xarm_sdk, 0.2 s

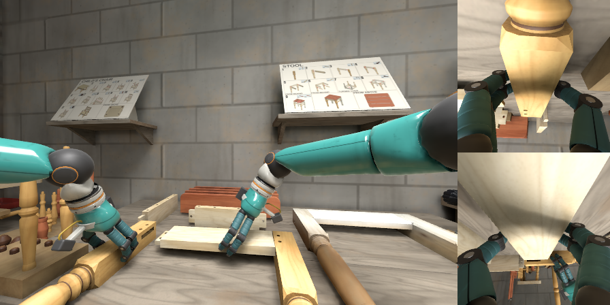R 621 110 727, -3 53 -85, -100 -7 0, 75, tips 0 -46 145, 12 45 147, -12 45 146. L 524 377 714, 42 1 -91, -4 100 -1, 46, tips 0 31 145, 12 -31 146, -12 -31 146. Base. Head 12 0. Camera 181 19 957, 98 21 -1, 21 -98 0
right.set_servo_cartesian([620.8, 110.2, 726.8, -179.8, 32.2, -85.9])
right.set_gripper_position(502)
right.move_thumb(0.0, -46.3, 145.2)
right.move_index(11.5, 45.4, 146.6)
right.move_middle(-11.5, 45.3, 146.5)
left.set_servo_cartesian([523.8, 377.3, 714.2, -179.7, 25.0, -177.4])
left.set_gripper_position(307)
left.move_thumb(0.0, 31.2, 145.1)
left.move_index(11.5, -31.4, 146.5)
left.move_middle(-11.5, -31.4, 146.5)
base.move(0.0, 0.0, 0.0)
head.move(12.1, 0.4)

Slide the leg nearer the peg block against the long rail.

right.set_servo_cartesian([621.0, 109.2, 728.8, -179.8, 32.4, -85.9])
right.set_gripper_position(401)
right.move_thumb(0.0, -12.6, 138.3)
right.move_index(11.5, 17.7, 142.7)
right.move_middle(-11.5, 16.6, 142.4)
left.set_servo_cartesian([521.8, 367.7, 714.2, -179.7, 25.0, -176.9])
left.set_gripper_position(209)
left.move_thumb(0.0, -0.5, 133.2)
left.move_index(11.5, -5.7, 138.7)
left.move_middle(-11.5, -5.6, 138.7)
